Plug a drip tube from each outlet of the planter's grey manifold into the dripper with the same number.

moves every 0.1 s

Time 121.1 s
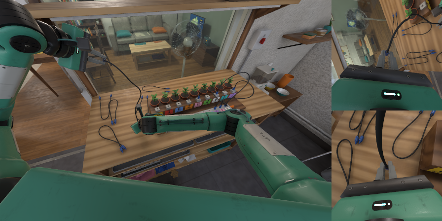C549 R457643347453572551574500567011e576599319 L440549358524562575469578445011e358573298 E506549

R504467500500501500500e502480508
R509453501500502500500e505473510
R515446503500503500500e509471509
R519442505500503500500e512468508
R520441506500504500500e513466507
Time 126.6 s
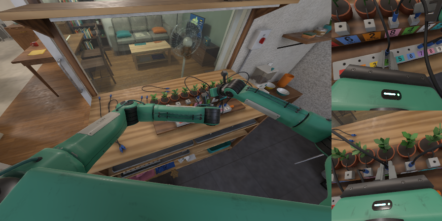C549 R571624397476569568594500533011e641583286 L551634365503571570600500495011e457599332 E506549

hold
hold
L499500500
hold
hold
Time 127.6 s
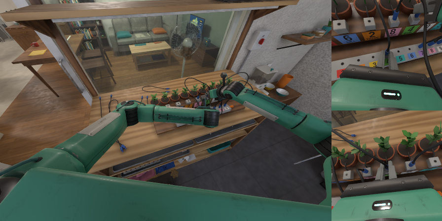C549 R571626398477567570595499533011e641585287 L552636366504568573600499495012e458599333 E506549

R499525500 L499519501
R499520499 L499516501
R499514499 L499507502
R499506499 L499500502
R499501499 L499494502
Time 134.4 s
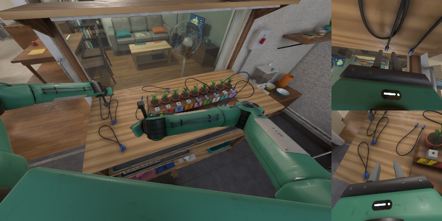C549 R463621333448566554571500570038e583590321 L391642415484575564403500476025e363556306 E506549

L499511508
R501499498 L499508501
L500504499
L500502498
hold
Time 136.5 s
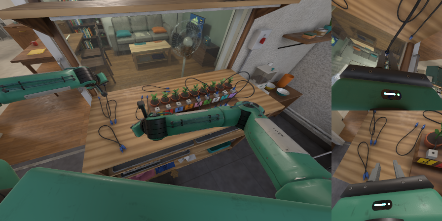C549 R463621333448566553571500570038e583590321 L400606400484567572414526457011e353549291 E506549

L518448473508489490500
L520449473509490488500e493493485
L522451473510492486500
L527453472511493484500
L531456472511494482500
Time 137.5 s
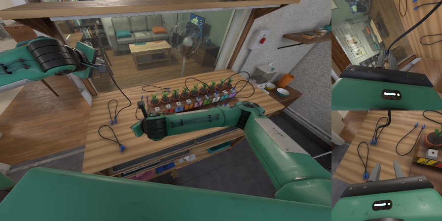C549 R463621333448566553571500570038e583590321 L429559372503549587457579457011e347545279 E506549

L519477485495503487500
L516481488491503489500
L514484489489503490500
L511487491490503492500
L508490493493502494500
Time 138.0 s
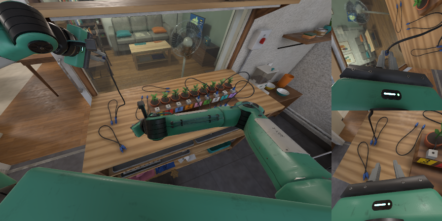C549 R463621333448566553571500570038e583590321 L436550367518561577470578446011e348541280 E506549

L505494496496501497500
hold
hold
hold
hold
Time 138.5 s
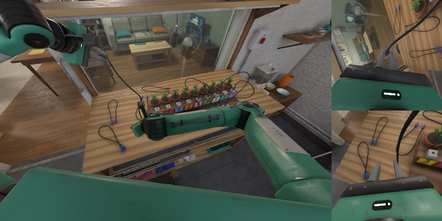C549 R463621333448566553571500570038e583590321 L437549366520562576471577444011e349540280 E506549

hold
L502500498
hold
L501499498
hold
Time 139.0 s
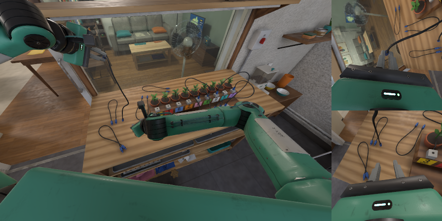C549 R463621333448566553571500570038e583590321 L437550366520562576471577444011e349540280 E506549

hold
hold
hold
hold
hold
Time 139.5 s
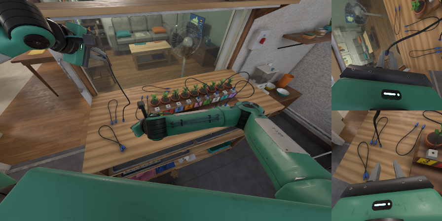C549 R463621333448566553571500570038e583590321 L437550366520562576471577444011e349540280 E506549

hold
hold
hold
hold
hold
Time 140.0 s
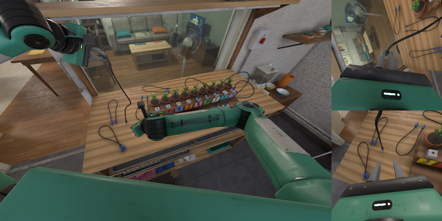C549 R463621333448566553571500570038e583590321 L437550366520562576471577444011e349540280 E506549

hold
hold
hold
hold
hold
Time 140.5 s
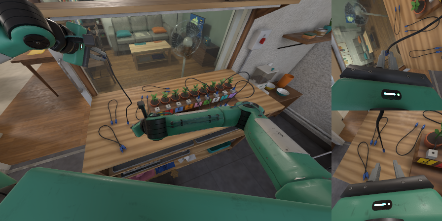C549 R463621333448566553571500570038e583590321 L437550366520562576471577444011e349540280 E506549

hold
hold
hold
hold
hold
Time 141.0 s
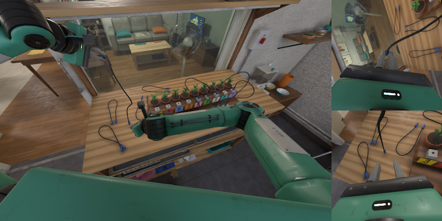C549 R463621333448566553571500570038e583590321 L437550366520562576471577444011e349540280 E506549

hold
hold
hold
hold
hold
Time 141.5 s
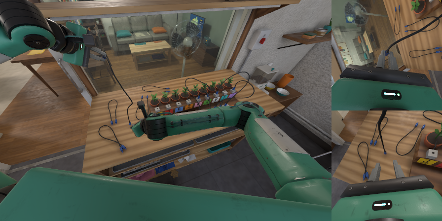C549 R463621333448566553571500570038e583590321 L437550366520562576471577444011e349540280 E506549

hold
hold
hold
hold
hold
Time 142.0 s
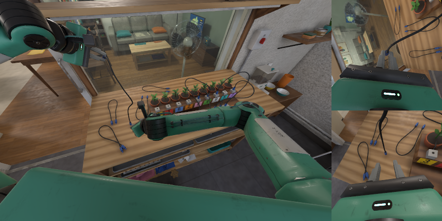C549 R463621333448566553571500570038e583590321 L437550366520562576471577444011e349540280 E506549

hold
hold
hold
hold
hold
hold
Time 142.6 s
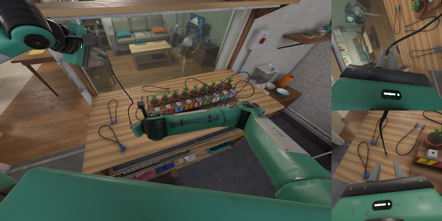C549 R463621333448566553571500570038e583590321 L437550366520562576471577444011e349540280 E506549

R493510506501500501500
R484522513
R477531519
R473536524501500501500e477517496
R474536524e477515496
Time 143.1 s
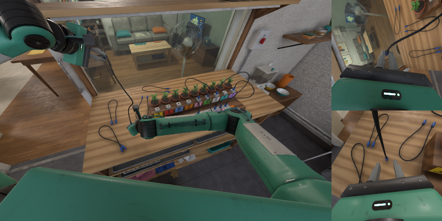C549 R452637343447565554571500570038e576597320 L437550366520562576471577444011e349540280 E506549

R478529521e478512497
R485520515e484509498
R491511508500500501500e490505498
R497504503
R500499500500500500462
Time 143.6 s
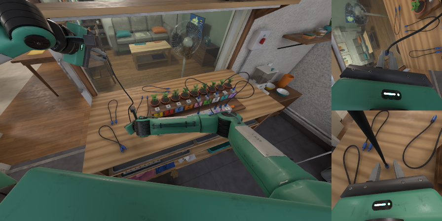C549 R446645349447565554571500570036e568601318 L437550366520562576471577444011e349540280 E506549

hold
hold
hold
hold
hold
hold
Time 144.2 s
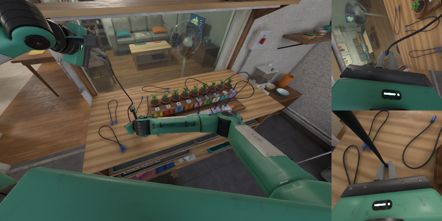C549 R446645349447565554571500570011e568601318 L437550366520562576471577444011e349540280 E506549

R502485499
R505469500
R511455502500502500500e509476510
R518447505500503500500e513468512
R524444506499503500500e518467510
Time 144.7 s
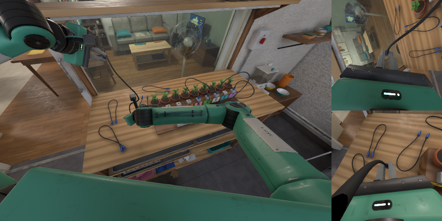C549 R452623351449565556574500568011e572591322 L437550366520562576471577444011e349540280 E506549

R526443507499503499500e520466508
R527444508499503499500e519464507
R527445508499504499500 L503500499
R528446508499504500500 L512504502499497497500
R531449508499503500500 L524510505498494494500
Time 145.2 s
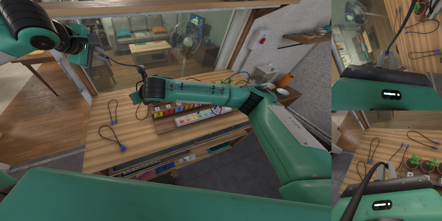C549 R467593356453567557578501563011e584572326 L440551367519562576475578442011e350539282 E506549

R539463510499503499500e529476496 L539516507497490491500
R547477512500504499500e537484491 L549519506496488488500e529482542
R555488513500504500500e545495485 L555519499495487487500
R559495513499504500500e550501480 L557517490495486487500
R560500512499504499500e549503477 L557516485496486487500
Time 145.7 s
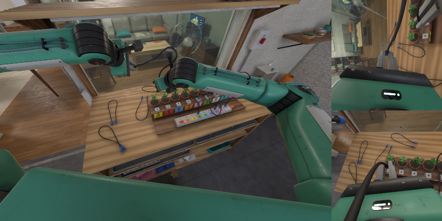C549 R494585363458568559582501557011e605566319 L468562367516564575508575434011e366531304 E506549

R559499513499504499500e547501475 L558515483496486486500
R559499513499503499500e543501473 L557515483495486486500
R559499514500503499500e543499470 L557515483495486486500
R560499513500504500500 L558515483496485486500
R560499513499504500500 L558515483497485487500
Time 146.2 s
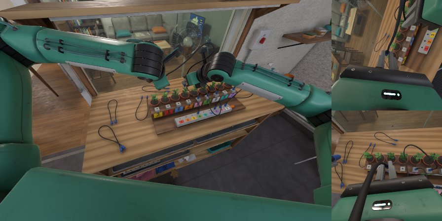C549 R527584371462569561586501551011e630565303 L500571359513567573545562436011e397526327 E506549

R560499513499504499500 L558515483497486487500
R559499513500504499500 L558515483496486486500e568511522
R558499514500504499500 L557515483496485486500e569511516
R559499514499504499500 L557515483497485487500e569515511
R558499513499504500500 L556516484498486487500e566519506
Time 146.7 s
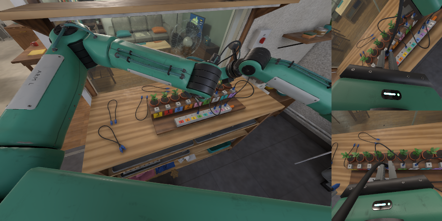C549 R561585380468571563589501545011e645565285 L532580350509569572575543450011e436531339 E506549

R558498513500504499500 L553518486498485486500e561522502
R558498514500504499500 L545526489497485486500e551527500
R556500514500504499500 L536536493497485486500e541534499
R551508515500504499500 L525546499498485487500e530540499
R546518515500504499500 L518554503498486487500e521544499
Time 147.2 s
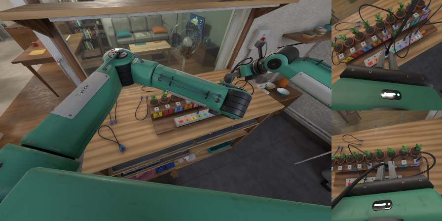C549 R592588388473572564592500539011e651565274 L554600347505570571594520474011e463548339 E506549

R539531516500504500500e502502496 L515557505498486487500e517545497
R532541517500504500500e499513500 L513556507498486488500e515544495
R525544520500504499500 L511548517498489490500e510538495
R517543524500503499500 L508537528499492492500e505527496
R506537527 L504525534499495495500e501517498
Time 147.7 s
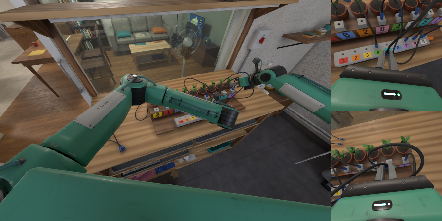C549 R607611400477572565594500533011e650571274 L561627357503572570600501495011e469569337 E506549

R497530526500501500500 L501513536e497508500
R493520518 L499505528e499504500
R495511509 L499502516e500501500
R497504502 L499499505
L499498500
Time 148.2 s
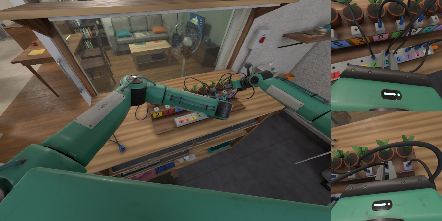C549 R605619407477572566595500533011e645576281 L561629367503572569600500495011e468570337 E506549

hold
hold
hold
hold
R498498499
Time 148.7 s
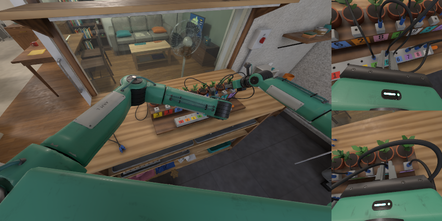C549 R605619407477572565595500533011e645576282 L561629368503572569600500495011e468570337 E506549

R497498499 L497499499
R497498499 L497499500
hold
hold
R499497498501500500500
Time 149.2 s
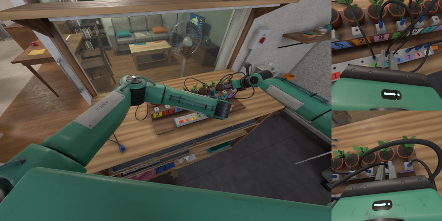C549 R605619407477572566595500533011e645576282 L561629368503572569600500495011e468570337 E506549

R501491493508500502500
R503484487516500505500
R506476480521500508500 L499498498
R507470477524500509500
R507465475526500509500
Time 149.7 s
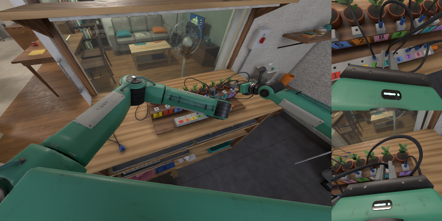C549 R608608399471542586595500532011e653578266 L561629368503572569600500495011e468570337 E506549

R506462475526500509500
R505464476523500508500
R504469477520500506500
R503486482508500502500
R502507488493500497500
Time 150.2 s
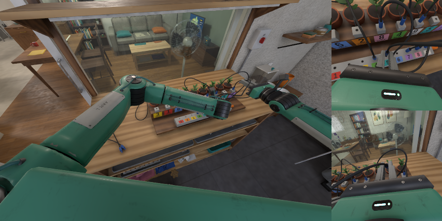C549 R611595388468513594595500532011e657584248 L561629368503572569600500495011e468570337 E506549

R502520493481500494500
R501529494475500492500
R500531493473500491500
R498532493472500490500
R498529498475500491500
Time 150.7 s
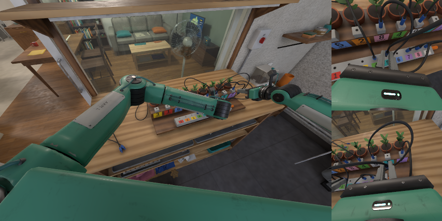C549 R612611385474559576595500532011e658571254 L561629368503572569600500495011e468570337 E506549

R496524505480500493500
R493517516487500496500
R489511527494500498500e485505536
R488506530
R489501529
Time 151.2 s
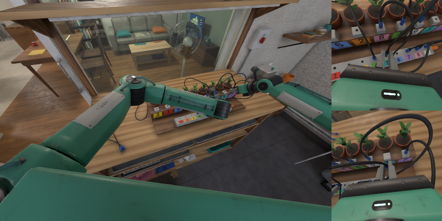C549 R608619397477572565594500533011e652573271 L561629368503572569600500495011e468570337 E506549

R490499525
R491499523
R493499517
R495498511
R497498505
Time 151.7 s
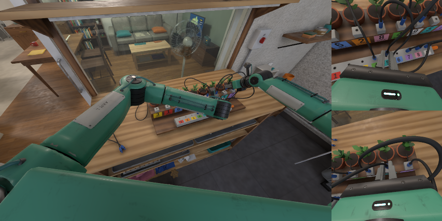C549 R605619407477572566595500533011e645575281 L561629368503572569600500495011e468570337 E506549

hold
hold
R499503498 L500503499
R500508498 L501508499
R500509499 L501508499
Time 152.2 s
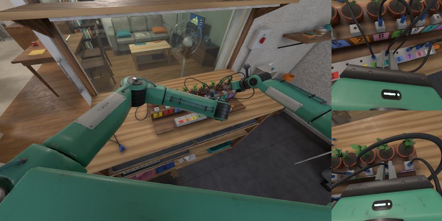C549 R605622407477572566595500533011e645576282 L561631368503572569600500495011e469571336 E506549

R499508499 L500506499
R498506499 L499506498
R499505499 L499506498
L499506498
R499505499
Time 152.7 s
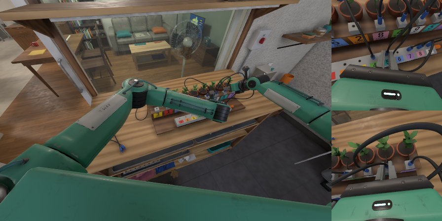C549 R605624408477571566595500533011e645578282 L562633368504571571600500495011e469573337 E506549

hold
hold
hold
hold
R499512500 L499512499
R499519500e496505504 L499519499
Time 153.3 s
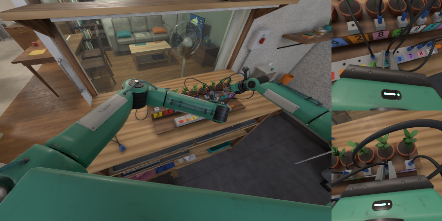C549 R605625408477571567595500532011e645578283 L562634369504570571600500495011e470574337 E506549

R499522500e496505504 L499522499
R499527500 L499526500
R499527500 L499525500495500501500
R499525500 L500520501
R499516500 L500514501
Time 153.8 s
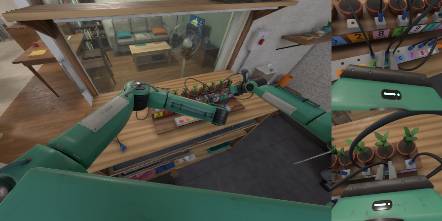C549 R606626410477569569595499532011e646580284 L563636370503568573600500495011e472576338 E506549

R499506500 L499506501e499499501
R499500500 L499501501e497495502
R498496499 L499497501
R499495499 L499496501
hold
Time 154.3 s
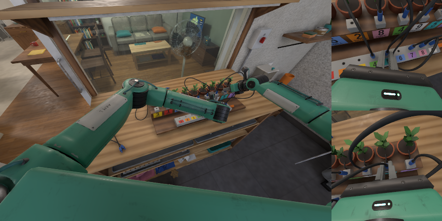C549 R605625407477572565595500533011e645578282 L561635367503572569600501495011e469573336 E506549

hold
R499497499500500500514 L499497500501500499514
R499498499 L499499500
R499499499
R499499497 L499499498
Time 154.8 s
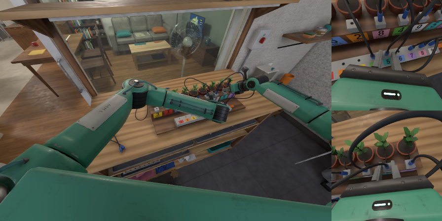C549 R605626407477572565595500533025e645578282 L561635368503572569600500495025e469574336 E506549

R501491490 L499489489
R504480481 L497479478
R506466472 L493472465
R505456467e517481475 L489468456500500501500e499484502
R499451468e514479478 L483467457501503503500e495480504
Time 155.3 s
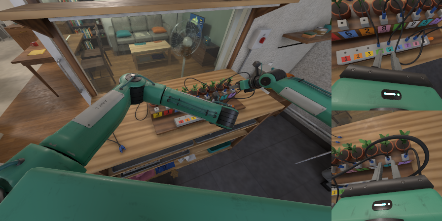C549 R608610395477572566595500532025e651572272 L558622351504572570600501494025e468568337 E506549

R492448472 L478466463501508506500e490476505
R485447476 L476459477501515512500
R480450478500499500500 L476449489502521517500
R470461477500498500500 L477444495502524520500
R461473476500497500503 L476443499503525521500e473447500
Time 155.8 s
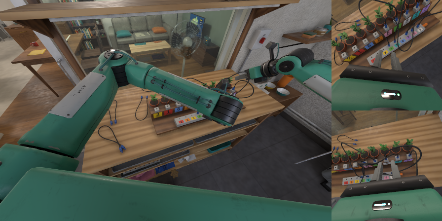C549 R597585382476572565594500534025e655563266 L546596342509571570587528460025e458549340 E506549

R451487476500496500500 L472451506504526521500e465451498
R445495476500495500500 L466464515504526521500e455462497
R441499476500494500500 L458479525504525521500
R441499475500494501500e492500517 L453491532505525521500
R441499475501494501500e489498521 L451497536505526520500
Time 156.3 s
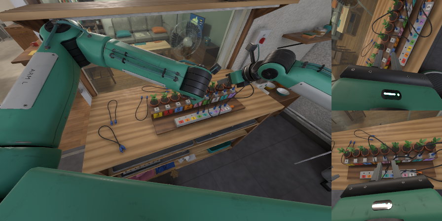C549 R567583369469571563590501543028e652563272 L525583355515570570541560432025e432530338 E506549

R442499475501495500503 L450498536506526520503
R443499475500495500500 L451498535507525520500
R442498475500494501503 L451498536507525520500e442497481
R443499475501494501500 L452502535507526519500e445499478
R443499475501495501500 L453507534508526519500e449502477
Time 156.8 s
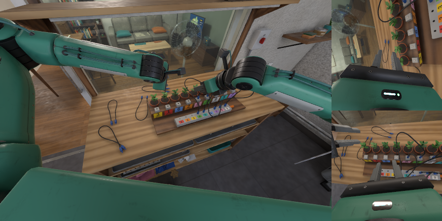C549 R535582355463570561586501552032e643562288 L499584375524568570481573435028e398527328 E506549

R442499475500495500500 L453513533510526519500e455508478
R442499475500494500500 L454519532510526518500e461511479
R443499475501494501500 L456522531511526518500e466511480
R444500475501495501504 L457523530512526518500e471509481
R445502475501495501500 L458524528513527518500
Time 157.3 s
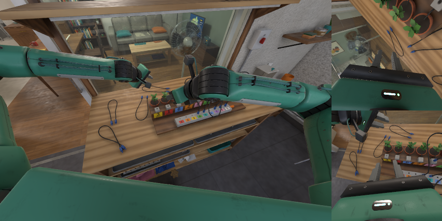C549 R504582342456569558580501560036e622562309 L474595393535564568431567473028e377531316 E506549

R445507475501494501500 L458525528514527517500e478513485
R446514476501494501500 L459528527515527516500e480521488
R448519477501495501500 L463531523515525517503e487523494
R448521477501495501500 L471539515514520522500e498519503
R451523477501495501503 L481547507512513527500
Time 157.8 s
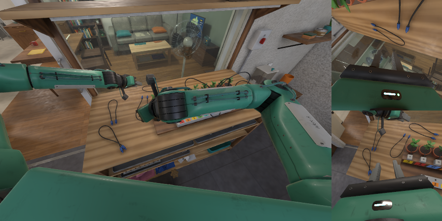C549 R474592329450567554573500568036e593567323 L454615405542562567410537523031e369541310 E506549

R458528480501495501500 L490553501509508529500
R466534484501496501500e466522504 L495554497506504526500e515527520
R479542489e480525499 L498546497503500519500e514530516
R490548493e493531495 L499535497500497512500e513524513
R497543497e501528493 L500518498e510512507
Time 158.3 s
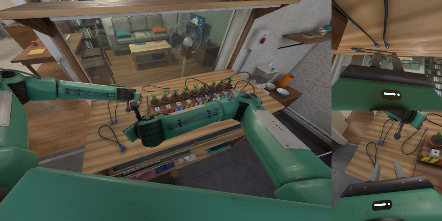C549 R460614323447566553571500571039e577580325 L452640405520569569404501527031e375554318 E506549

R501532498 L501504498
R501516498
R501505498500499500500
hold
hold
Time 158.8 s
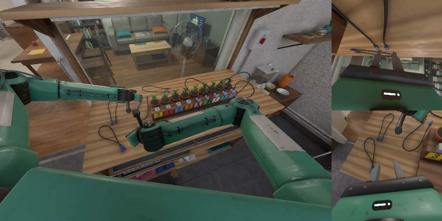C549 R460621323446566552570500572039e578586323 L451640405520569569404501527031e376555319 E506549

hold
R501498499
R502498499 L502499499
R503499499 L503498499
hold
hold
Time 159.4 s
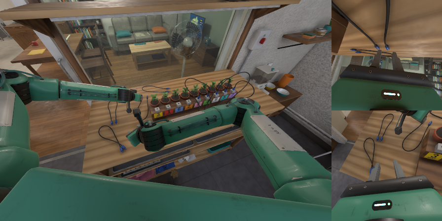C549 R461621323446566552570500572039e578586323 L452640405520569569404501527031e376555319 E506549

hold
L504505510501499501497
L507511521
L507514518
L504512510
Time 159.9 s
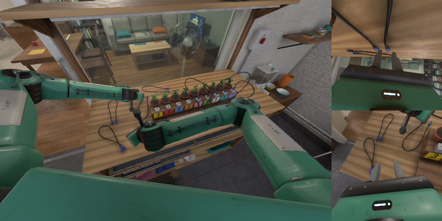C549 R460621323446566552570500572039e578586323 L454644411519569570404500526028e381557323 E506549

L501508502
L500505499
hold
hold
hold
